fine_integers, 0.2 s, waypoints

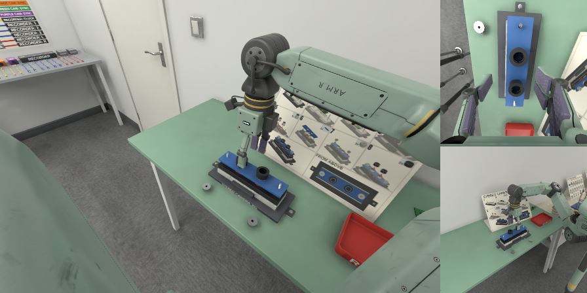R 557 222 141, 0 0 -100, 100 1 0, 72. Base. Camera 222 54 477, 59 49 -64, 63 -77 0
55722,22217,14098,-22080,-22299,-18,7168,0,0,0

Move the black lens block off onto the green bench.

56434,21508,14098,-22719,-21774,-5,7163,-6,-6,1
